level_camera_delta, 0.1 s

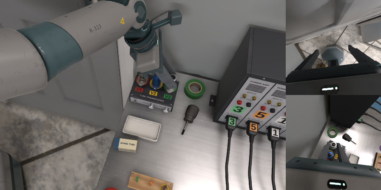R 94 570 381, 47 88 -1, -1 0 -100, 31. L -560 348 577, 0 100 0, 91 0 -42, 128. Camera 652, 2 87 50, 100 -3 0

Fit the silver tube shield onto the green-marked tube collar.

R500475500 L500500500500500500500
